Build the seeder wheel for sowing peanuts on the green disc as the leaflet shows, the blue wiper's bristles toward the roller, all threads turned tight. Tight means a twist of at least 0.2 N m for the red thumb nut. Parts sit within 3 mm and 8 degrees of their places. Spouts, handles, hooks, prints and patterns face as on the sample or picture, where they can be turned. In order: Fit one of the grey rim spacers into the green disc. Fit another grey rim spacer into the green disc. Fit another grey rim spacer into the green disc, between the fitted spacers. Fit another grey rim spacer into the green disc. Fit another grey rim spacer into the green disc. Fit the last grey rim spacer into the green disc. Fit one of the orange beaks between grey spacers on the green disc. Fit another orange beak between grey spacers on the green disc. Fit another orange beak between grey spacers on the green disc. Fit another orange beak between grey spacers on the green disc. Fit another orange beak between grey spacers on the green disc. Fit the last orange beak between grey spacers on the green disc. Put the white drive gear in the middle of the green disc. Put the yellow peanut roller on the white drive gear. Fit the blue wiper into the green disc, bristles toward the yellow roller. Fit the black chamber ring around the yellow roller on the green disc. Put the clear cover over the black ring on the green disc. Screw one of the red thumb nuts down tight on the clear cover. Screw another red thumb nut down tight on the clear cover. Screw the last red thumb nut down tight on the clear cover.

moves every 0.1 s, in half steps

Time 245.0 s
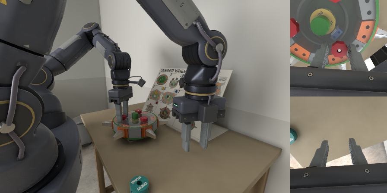C514 R530554324500600500598500522038e475441312 L476558381500600500469500405039e434464437

L497500499500422500500
L497500499502400499500
L497498499502386499500
L500498500500382500500
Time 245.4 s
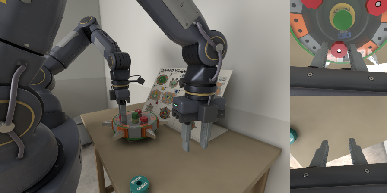C514 R530554324500600500598500522038e475441312 L476558381500600500542500409039e433459432

L500498500500380500500
L498498501500382500500
L497498499500378500500
L497498499500380500500
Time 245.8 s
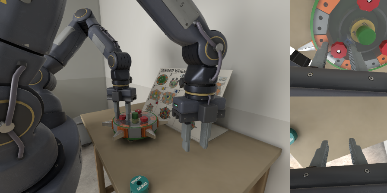C514 R530554324500600500598500522038e475441312 L476558381500600500597500475039e431453425

L497500499500382500500e496482474
L497500499500384500500
L498500501500380500500
L500498500500380500500
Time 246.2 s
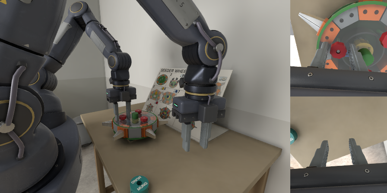C514 R530554324500600500598500522038e475441312 L476558381500600500582500558039e430449419

L497498499500380500500
L497498499500380500500
L497498499500382500500
L498498501500380500500
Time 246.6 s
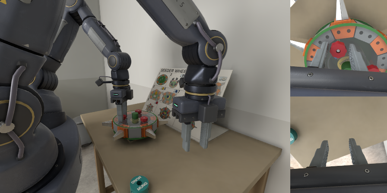C514 R530554324500600500598500522038e475441312 L476558381500600500507500600039e428445411

L498498501500382500500
L498500501500380500500
L497500499500382500500
L497500499500382500500
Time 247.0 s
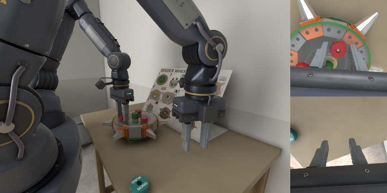C514 R530554324500600500598500522038e475441312 L476558381500600500428500570039e427442403

L497498499500380500500e499492465
L498498501500378500500
L498500501500382500500
L498500501500382500500
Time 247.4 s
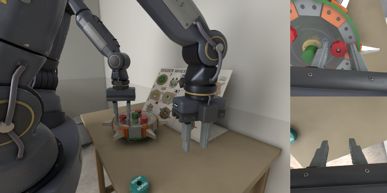C514 R530554324500600500598500522038e475441312 L476558381500600500401500488039e427440395

L497498499500380500500
L497498499500382500500
L498498501500390500500
L498500501500406500500
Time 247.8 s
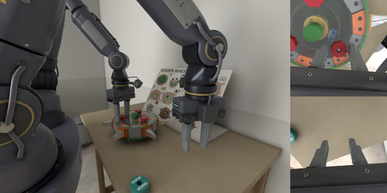C514 R530554324500600500598500522038e475441312 L476558381500600500442500418039e426439385

L500500500502438499462
L498500501502472499500
L497498499500494500500
hold
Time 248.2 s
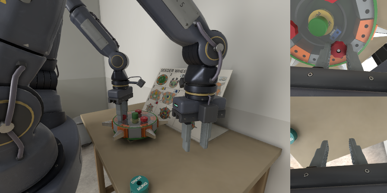C514 R530554324500600500598500522038e475441312 L476558381500600500460500408027e426439381

L498498501500500500500
hold
L498498501500516500500
L498498501500546500500
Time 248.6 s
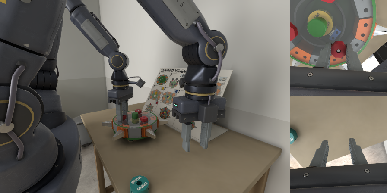C514 R530554324500600500598500522038e475441312 L476558381500600500452500412027e426439381

L498498501500576500500
L498498501500598500500
L498498501500610500500
L498498501500616500500
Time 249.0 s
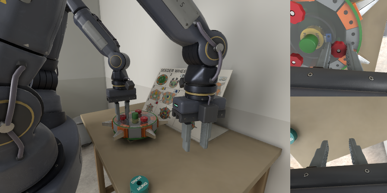C514 R530554324500600500598500522038e475441312 L476558381500600500406500466027e426439389

L498498501500616500500
L498498501500616500500
L498498501500616500500
L498498501500616500500
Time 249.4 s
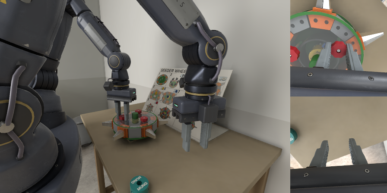C514 R530554324500600500598500522038e475441312 L476558381500600500413500549027e427440398

L498498501498614501500
L498498501498614501500
L498498501500614500500
L498498501500614500500
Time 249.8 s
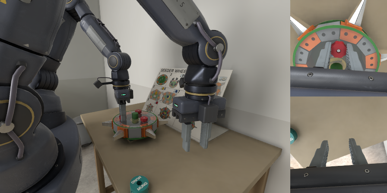C514 R530554324500600500598500522038e475441312 L476558381500600500480500598027e428443406

L498498501500614500500e503518543
L496498501500614500500
L496498501500616500500
L496498501500614500500
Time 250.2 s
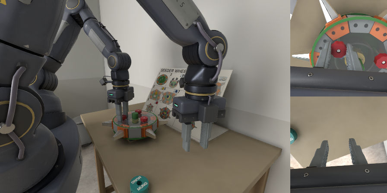C514 R530554324500600500598500522038e475441312 L476558381500600500560500580027e429446414

L496498501500616500500
L496498501500614500500
L497498503500616500500
L499498503501616502500
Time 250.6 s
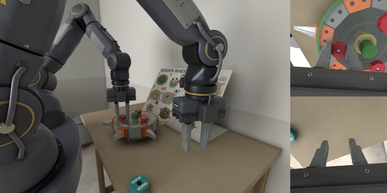C514 R530554324500600500598500522038e475441312 L476558381500600500600500508027e430450421

L499498503501616502500
L499498503500616500500
L499498503500616500500
L499498503500616500500
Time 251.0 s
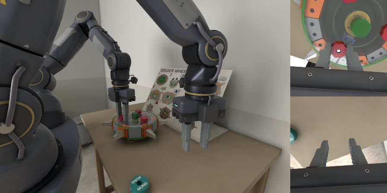C514 R530554324500600500598500522038e475441312 L476558381500600500572500430027e432455427

L499498503500614500500e509530535
L499498503500616500500
L499498503500612500500
L499498503500604500500
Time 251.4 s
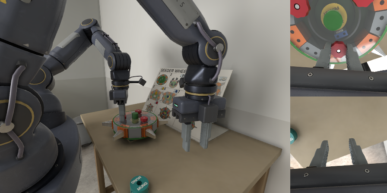C514 R530554324500600500598500522038e475441312 L476558381500600500506500400027e433461434

L499498503500586500500
L499498503500570500500
L498498501500550500500
hold
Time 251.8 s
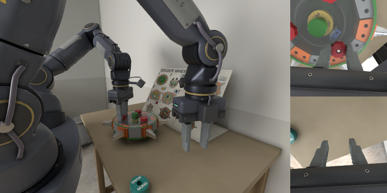C514 R530554324500600500598500522038e475441312 L476558381500600500456500410027e434464437

hold
hold
L499498503502504499512
hold
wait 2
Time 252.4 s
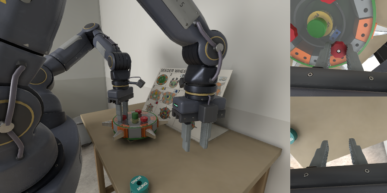C514 R530554324500600500598500522038e475441312 L476558381500600500455500411035e434465437

hold
L495500497500502500500
L495498497
L497494499
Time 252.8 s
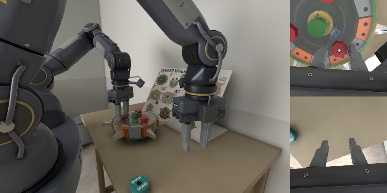C514 R530554324500600500598500522038e475441312 L476558381500600500454500411039e434464437

L498486501
L498474501500498500500
L492470509500488500500
L483472520500474500500
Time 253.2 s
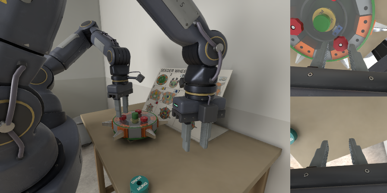C514 R530554324500600500598500522038e475441312 L475553382500600500459500409039e431462437

L474480536500454500500e449478510
L464488551500434500500
L457496562500424500500
L454498567500418500500
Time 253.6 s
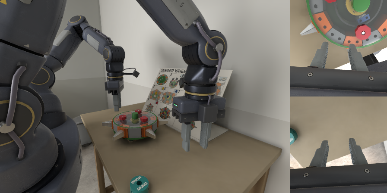C514 R530554324500600500598500522038e475441312 L468551394500600500508500400039e417456438

L454498567500416500522
L456498567500418500500
L456500565500418500500
L454500567501416502500
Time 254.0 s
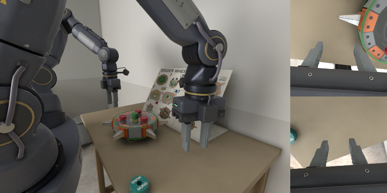C514 R530554324500600500598500522038e475441312 L459551409500600500564500424061e401448435

L454498567501418502500
L454498567500418500500
L454500567500418500500
L456502565500418500500
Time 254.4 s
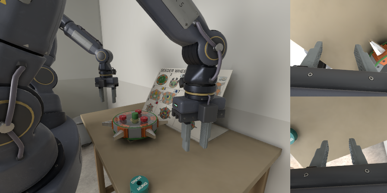C514 R530554324500600500598500522038e475441312 L450551424500600499597500475061e390443429

L460506559503424501500
L464512551503436501500
L474516538500454500500
L485512519500474500500
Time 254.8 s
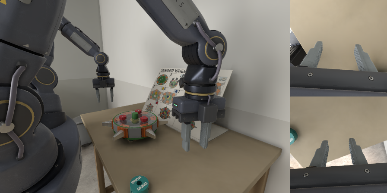C514 R530554324500600500598500522038e475441312 L443554434500600499598500517061e386442426

L494506508500488500500
L496500501
hold
hold
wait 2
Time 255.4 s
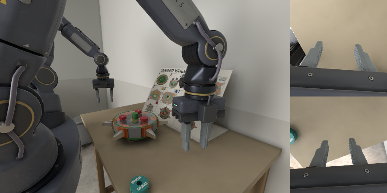C514 R530554324500600500598500522038e475441312 L443555434500600500598500520061e386442427

hold
L501498497
hold
L499498498
hold
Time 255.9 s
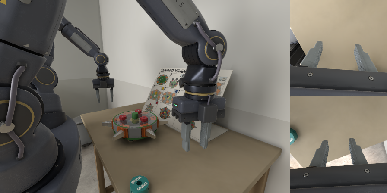C514 R530554324500600500598500522038e475441312 L443554434500600500598500520061e386442427

hold
hold
hold
hold
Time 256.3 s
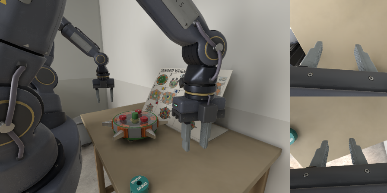C514 R530554324500600500598500522038e475441312 L443554434500600500598500520061e386442427

hold
hold
hold
hold
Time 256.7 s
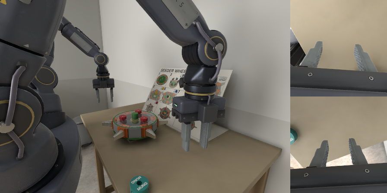C514 R530554324500600500598500522038e475441312 L443554434500600500598500520061e386442427

done
